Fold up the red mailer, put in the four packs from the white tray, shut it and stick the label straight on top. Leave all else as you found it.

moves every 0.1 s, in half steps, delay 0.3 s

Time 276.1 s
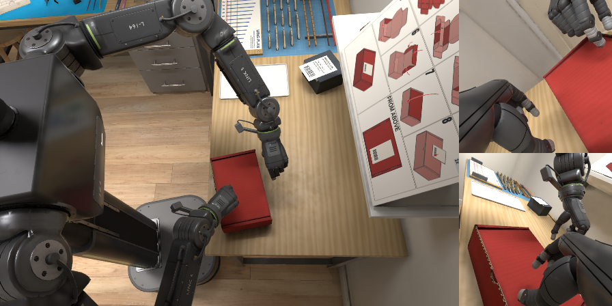C564 R476702311499596527566481573022t512516605i512564606m506537561r492534554l482533549e443656210 L511703333508599487477514596022t512486605i513439606m505463562r492466555l482468550e463612397

R537462475488458495500 L514482592483452472500t501492499i501506499
R537462475489458494500 L514482592483452472500t500497500i500501500
R537462475489460494500 L514482592483452469500t500498500i500499500
R537462475489460494500 L515484593483450469500
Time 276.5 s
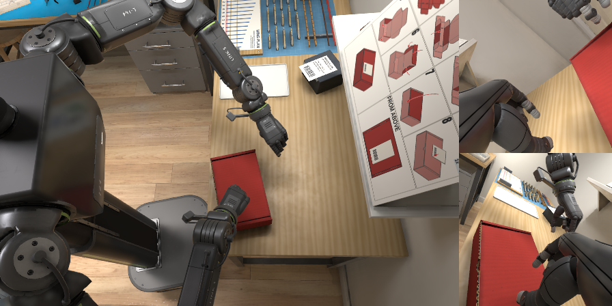C564 R482695307496598518544485589023t512514605i513564605m506536563r492534555l482533550e455643207 L514697348528594483455529585018t512483604i513442605m506463562r492466555l482468550e449618416

R535462477488458495500 L517484595485450471500
R535462477486458493500 L517484595485450471500
R535462477486458493500 L519488598485450471500
R535462477489460494500 L526494602483450469500
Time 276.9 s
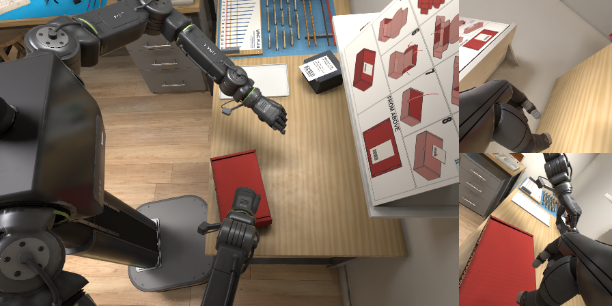C564 R489689302497599510520491598024t512514605i513564605m506536563r492534555l482533550e462633207 L518694363548586484440546565014t513479604i513443605m506463562r492466555l482468550e429635425

R525472483492470497500 L532500608485448471500
L534504611485448471500
L535506613485448471500
L534508611485448471500
